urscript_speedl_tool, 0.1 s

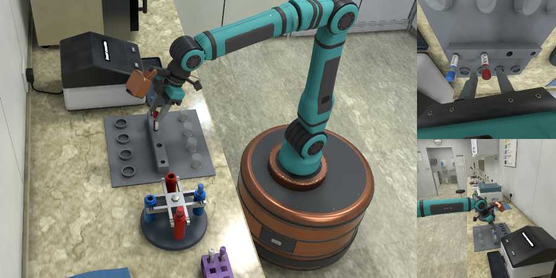R -78 1113 1232, -38 90 -20, 47 0 -88, 41. Camera 1225, 5 70 71, 100 -8 0

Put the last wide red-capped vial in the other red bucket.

speedl(in_tool([0.000, 0.000, 0.000, 0.00, 0.00, 0.00]), a=5)
rq_move(252)
